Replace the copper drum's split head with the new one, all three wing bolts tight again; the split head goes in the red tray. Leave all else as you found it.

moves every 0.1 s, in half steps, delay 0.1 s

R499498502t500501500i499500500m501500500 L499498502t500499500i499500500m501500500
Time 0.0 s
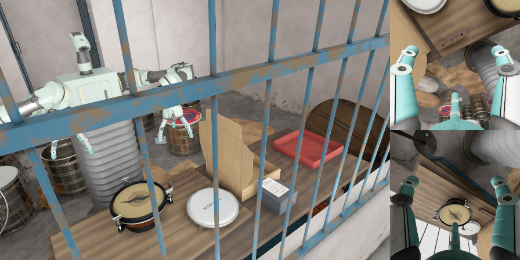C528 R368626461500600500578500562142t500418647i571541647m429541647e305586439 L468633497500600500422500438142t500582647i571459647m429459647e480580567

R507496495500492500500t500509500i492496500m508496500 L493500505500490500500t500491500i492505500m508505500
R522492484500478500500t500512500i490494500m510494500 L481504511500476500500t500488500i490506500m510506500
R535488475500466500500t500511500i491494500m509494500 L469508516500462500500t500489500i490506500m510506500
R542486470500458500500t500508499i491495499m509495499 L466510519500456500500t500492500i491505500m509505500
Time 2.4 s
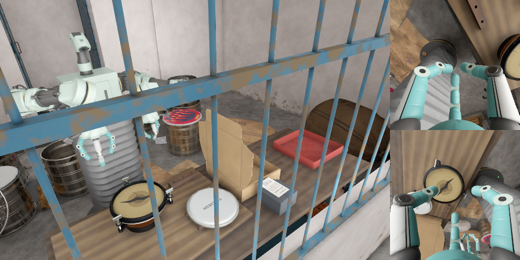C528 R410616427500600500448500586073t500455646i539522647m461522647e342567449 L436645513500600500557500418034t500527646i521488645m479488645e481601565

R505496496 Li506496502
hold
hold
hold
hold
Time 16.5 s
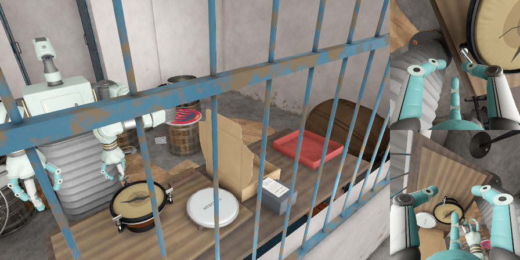C528 R382616380500600500452500588074t500455646i539522647m461522647e317567406 L405666464500600501565500424037t500522645i525486646m475486647e459607508

L541498512500518500500t500508502
L536498525500518500500t500508502
L526498538500518500500
L513498545500516500500t500503501
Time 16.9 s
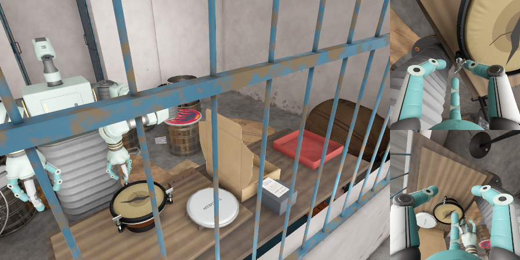C528 R382616379500600500452500588074t500455646i539522647m461522647e317567406 L411666466500600500556500417043t500532647i525486646m475486647e462605514

L498496544500516500500
L484496537500518500500t500498500
L473496527500518500500t500496499
L466498514500518500500t500494499
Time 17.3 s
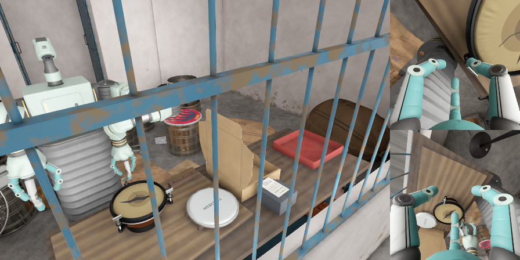C528 R383615380500600500452500588074t500455646i539522647m461522647e317567406 L410666473500600500547500412045t500535648i525486646m475486647e463604518

L464498500500518500500t500493498
L467498485500520500500t500493498
L475496474500520500500t500495498
L489496465500520500500
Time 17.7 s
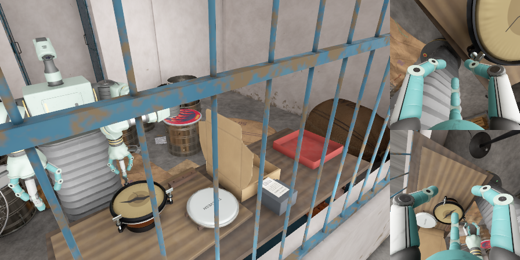C528 R383615380500600500452500588074t500455646i539522647m461522647e317567406 L406666472500600500539500408040t500527646i525486646m475486647e461604513

L503498463500518500500
L517498466500518500500t500502501
L531498475500518500500t500504502
L539498486500518500500t500506503
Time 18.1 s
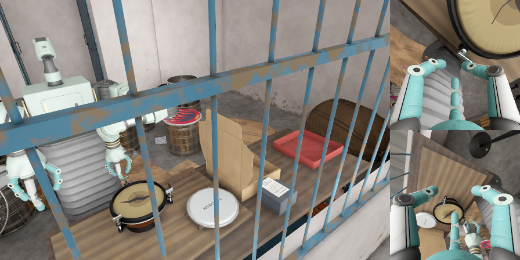C528 R382615380500600500452500588074t500455646i539522647m461522647e317567406 L406666467500600501529500404037t500523644i525486646m475486647e460602511

L542498501500518500500t500508503
L539498516500518500500t500507502
L532498525500516500500t500505501
L520496531500514500500
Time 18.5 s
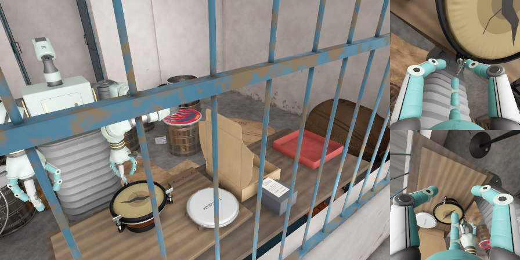C528 R382616379500600500452500588074t500455646i539522647m461522647e317567406 L413666466500600500518500402043t500531648i525486646m475486647e463601516

L511498519500510500500t500499500
L503498495t500497499
L493500474t500496499
L480502465t500495498
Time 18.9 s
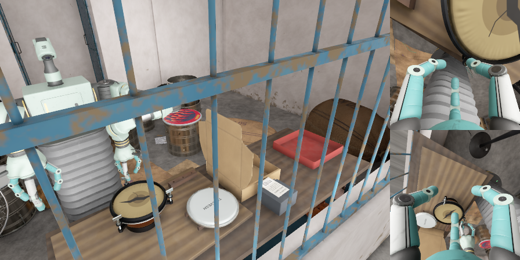C528 R383615380500600500452500588074t500455646i539522647m461522647e317567406 L415666467500600501512501401043t500531647i525486646m475486647e463600517

L475502469t500497499
L480500483
hold
hold
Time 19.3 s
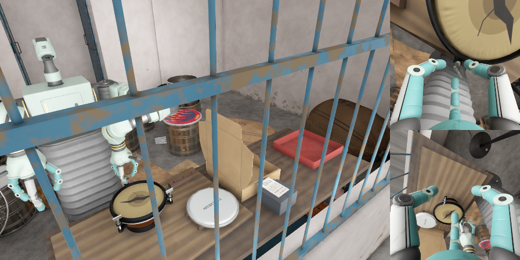C528 R383616379500600500452500588074t500455646i539522647m461522647e317567406 L412667463500600501512501401041t500529646i525486646m475486647e461601512

hold
hold
hold
Lt500496500i497502500m504502500
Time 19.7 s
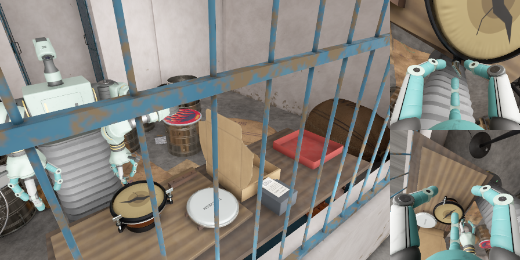C528 R383616380500600500452500588074t500455646i539522647m461522647e317567406 L411667463500600500512500401040t500528646i524486646m476486647e461601512

L499498502500502500500i496502500
L498498504t500496500i496502500m504502500
Lt500496500i496502500m504502500
Lt500496500i496502500m504502500
Lt500496500i496502500m504503500
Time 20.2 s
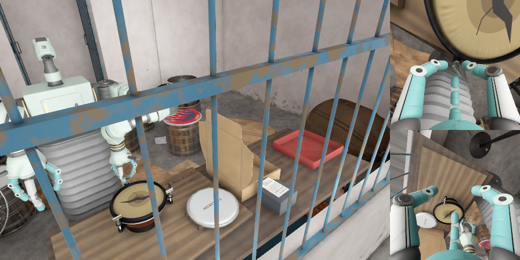C528 R383616380500600500452500588074t500455646i539522647m461522647e317567406 L411667463500600501511501401031t500523646i520488646m480488647e461601512

Lt500496500i496503500m504503500
Lt500496500i496503500m504503500
Lt500496500i496503500m505502500
Lt500496500i496502500m505502500
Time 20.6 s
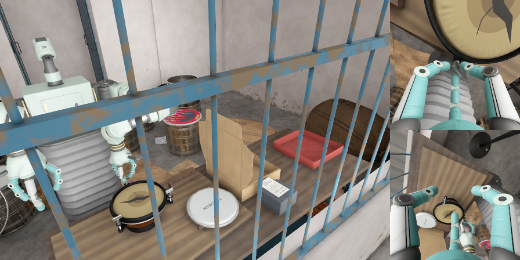C528 R383616380500600500452500588074t500455646i539522647m461522647e317567406 L411667463500600501511501401020t500518646i516491647m484491647e461601512

Lt500496500i496502500m505502500
Lt500496500i496502500m505503500
Lt500496500i496502500m505503500
L499498502500498500500t500501500i496503500m505503500
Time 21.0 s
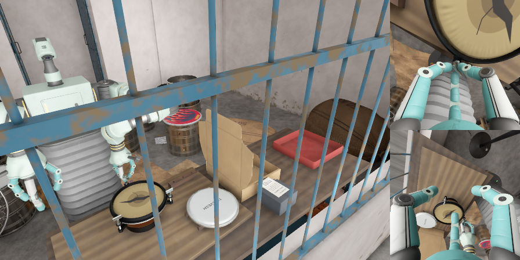C528 R383616380500600500452500588074t500455646i539522647m461522647e317567406 L411667463500600501511500401011t500514647i512493647m490494647e461601512

L497496501500484500500t500501500i495503500m505503500
L497496501500468500500i495503500m501501500
L497496501498456499500i495503500
L497498501498452499500t500495498i494503496m507505496
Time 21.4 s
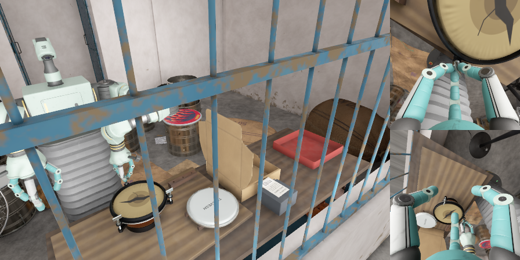C528 R383615380500600500452500588074t500455646i539522647m461522647e317567406 L411666463500600501525501403006t500515647i507496648m492494648e461602512

L497498501498452499500t500487494i485508489m517511488
L497498501500452500500t500480489i477513481m526516480
L497498501500452500500t500479488i476513480m526517478
L497496501500452500500m526517478
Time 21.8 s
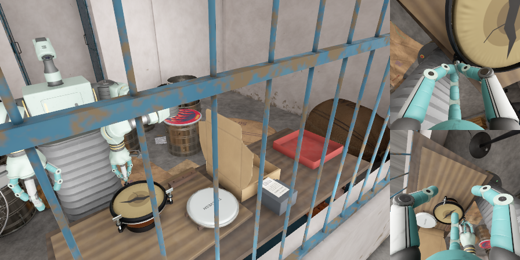C528 R383616380500600500452500588074t500455646i539522647m461522647e317567406 L411667463500600500548500412001t500513646i505498646m495495646e461605512

L497496501500452500500
L497496501500452500500
L497496501500450500500
L497496501500450500500
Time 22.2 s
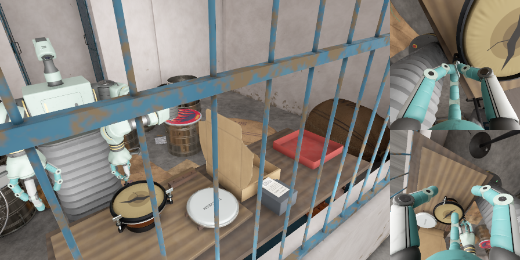C528 R383616380500600500452500588074t500455646i539522647m461522647e317567406 L411667463500600500571500429000t500512646i505498645m496495646e460607512

L500496500500450500500
L500496500501454498500
L499496502501468498500m525516479
L497492501
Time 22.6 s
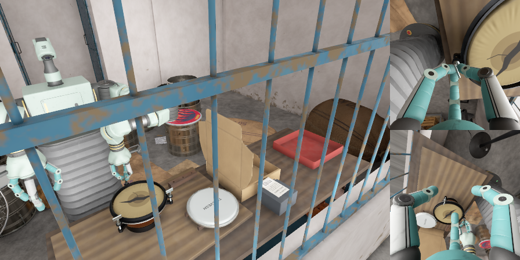C528 R383615380500600500452500588074t500455646i539522647m461522647e317567406 L411666463500600501589500454000t500512646i505498645m496496646e460609512

hold
hold
hold
hold
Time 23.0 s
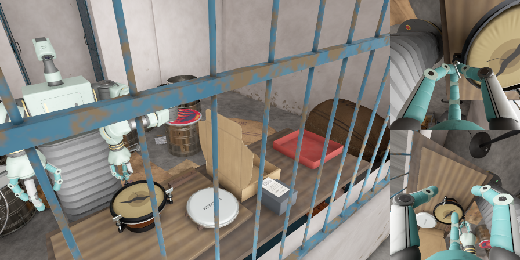C528 R383616380500600500452500588074t500455646i539522647m461522647e317567406 L411666463500600501590500456000t500512646i505498645m496496646e460609512

hold
L498482504
L498466504
L499450502
L503446504500496500500
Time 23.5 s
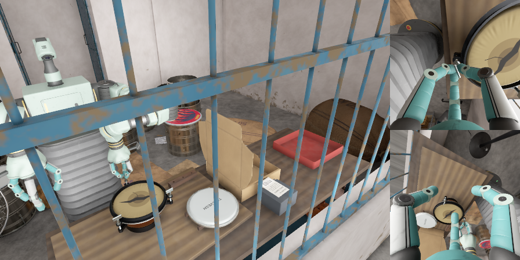C528 R383616380500600500452500588074t500455646i539522647m461522647e317567406 L411662463500600501590500456000t500512646i505498645m496496646e460606512

L520446510500486500500
L538452522500474500500
L559466530498464499500
L569482537500458500500
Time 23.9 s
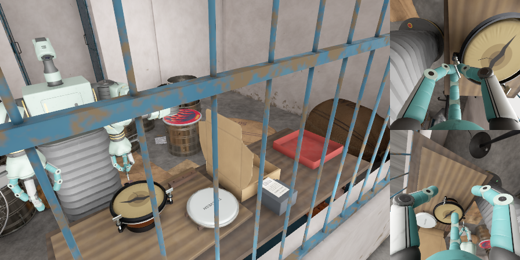C528 R382616380500600500452500588074t500455646i539522647m461522647e317567406 L418654466500600500595500470000t500512646i505498645m496496646e463602516

L572492539500456500500
L572498539500456500500
L573498537500456500500
L573498537500454500500
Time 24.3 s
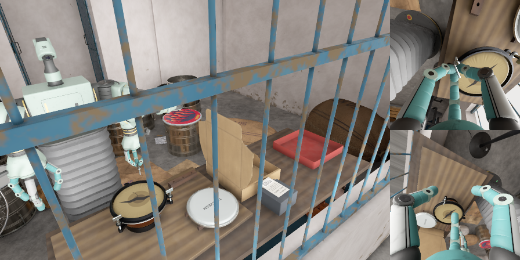C528 R383615380500600500452500588074t500455646i539522647m461522647e317567406 L430653472500600500600500496000t500512646i505498645m496496646e467602529

L573500537501454498500
L573506537501454498500
L571516536499454497500
L571526536498454499500
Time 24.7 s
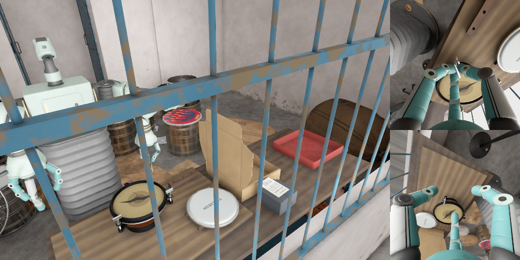C528 R383615380500600500452500588074t500455646i539522647m461522647e317567406 L442655477500600501598500520000t500512646i505498645m496496646e469603541

L571542536498456499500
L570558538500456500500
L569576537500458500500
L561586534501460498500
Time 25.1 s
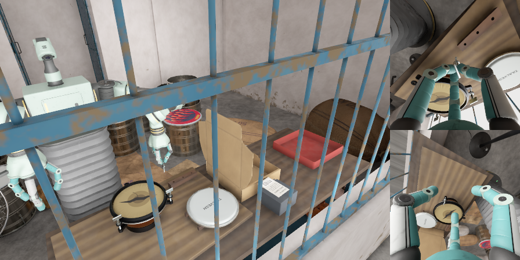C528 R383615380500600500452500588074t500455646i539522647m461522647e317567406 L456666484500600500588500547000t500512646i505498645m496496646e469607552

L544582524501472498500
L524568514501484498500
L508542506
L502518501498498499500
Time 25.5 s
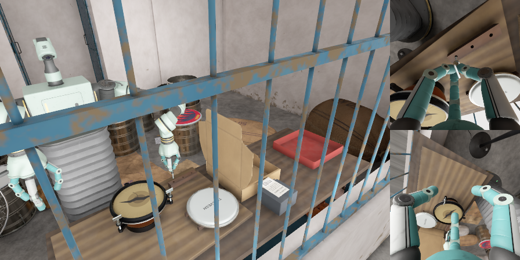C528 R383615380500600500452500588074t500455646i539522647m461522647e317567406 L460677487500600501583499556000t500512646i505498645m496496646e468613556

hold
hold
hold
hold
hold
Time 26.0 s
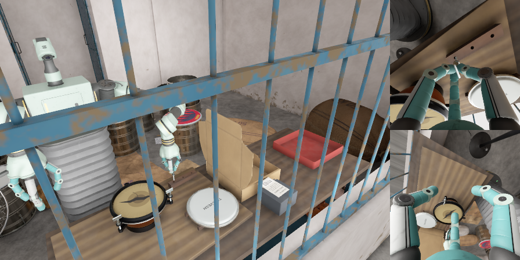C528 R383615380500600500452500588074t500455646i539522647m461522647e317567406 L461677486500600500583500556000t500512646i505498645m496496646e468613556

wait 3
L496496500
hold
hold
L495496497
L494498495503500499500
L493498492504500497500
L493500492
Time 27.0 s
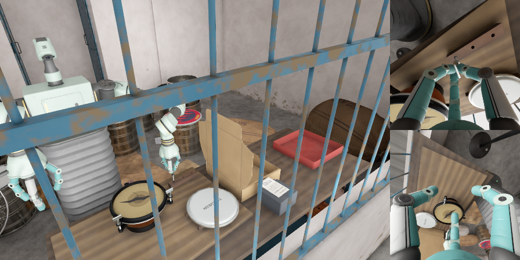C528 R383615380500600500452500588074t500455646i539522647m461522647e317567406 L460677486501600501583499556000t500512646i505498645m496496646e468614555

L494502495504498497500
L495504497
L496508500
L497508501
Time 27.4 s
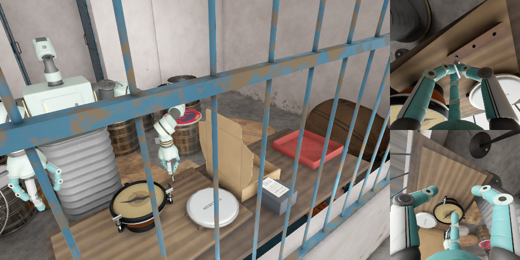C528 R383616380500600500452500588074t500455646i539522647m461522647e317567406 L460678485502600503583497556000t500512646i505498645m496496646e468614553

L497510501
L497510501
L497510501
L497510501
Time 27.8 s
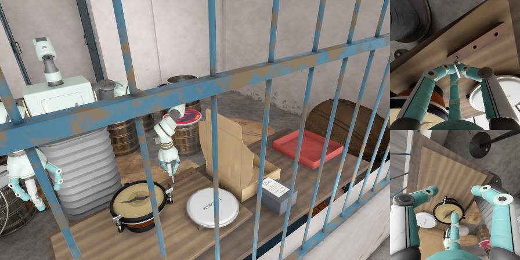C528 R383615380500600500452500588074t500455646i539522647m461522647e317567406 L460680485502600503583497556000t500512646i505498645m496496646e468615553

L497510501
L497510501
L497510501
L497510501
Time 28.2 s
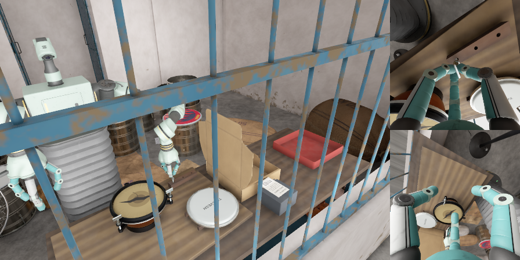C528 R383615380500600500452500588074t500455646i539522647m461522647e317567406 L460683485502600503583497556000t500512646i505498645m496496646e467616553

L497510501
L497510501
L497508501
hold
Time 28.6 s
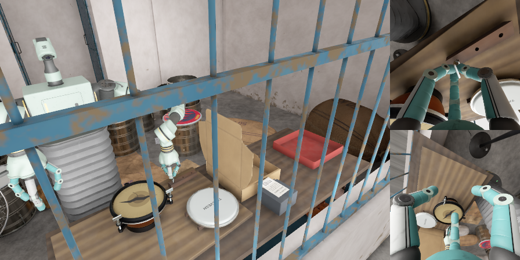C528 R383615380500600500452500588074t500455646i539522647m461522647e317567406 L460685485502600503583497556000t500512646i505498645m496496646e467618553

hold
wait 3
L497494501t500490495i487507492m514509491
Lt500501500i499500500m501500500
L497492501t500501500i501499500m499499500
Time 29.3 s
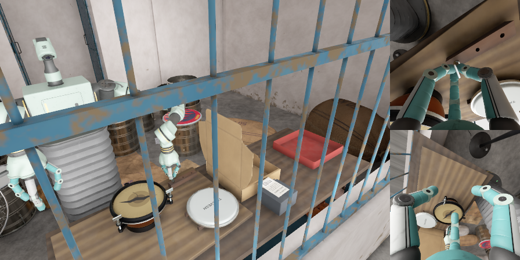C528 R383616380500600500452500588074t500455646i539522647m461522647e317567406 L460685485502600503583497556003t500514647i506497646m495495647e467618553

L497490501t500502500i502499500m498499500
Lt500503499i503498499m497499499
Lt500508499i509495499m490495499
Lt500511500i511493501m488494500
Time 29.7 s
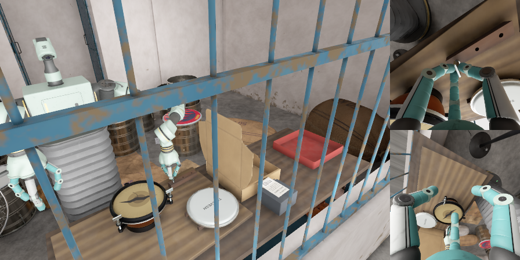C528 R383615380500600500452500588074t500455646i539522647m461522647e317567406 L460684485502600503583497556014t500520646i511495645m489492646e467617553

Lt500507500m489495500
Lt500501500i506495501
Lt500498500
hold
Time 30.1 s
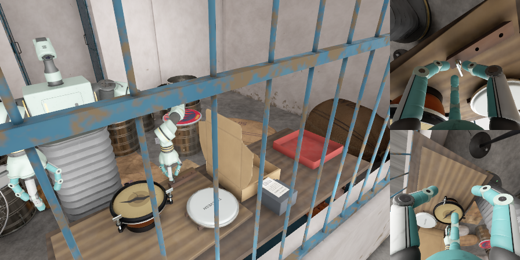C528 R383615380500600500452500588074t500455646i539522647m461522647e317567406 L460684485502600503583497556029t500523646i519489646m481488646e467617553

hold
Li501500500
L497488501t500506500i506497500m495497500
L498472499
L498452495500506500500
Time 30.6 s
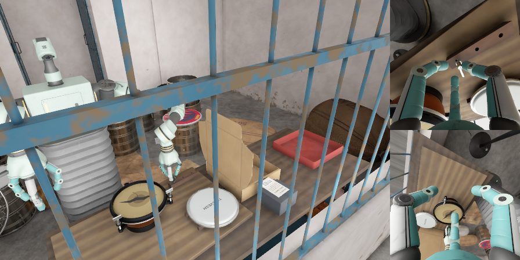C528 R383616380500600500452500588074t500455646i539522647m461522647e317567406 L460683485502600503583497556037t500527646i523487646m478487646e467617553

L497438487500514500500
L500434478500526500500m499500500
L501436467500536500500
L502440461499544502500
